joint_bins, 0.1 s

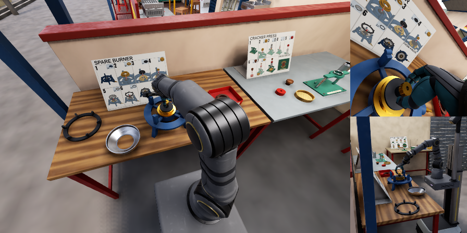R joints -39 10 -29 109 -25 35 49, 516 49 963, -2 0 -100, 93 -36 -2, 38, tips 13 14 104, 18 64 105, 3 64 106. Torso joints 489. Base. Camera 13 138 1457, 62 -17 -77, -27 -96 0

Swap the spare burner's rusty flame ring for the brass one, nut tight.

156 128 149 128 172 126 59 118 128 128 128 128 128 128 128 128 128 128 128 128 128
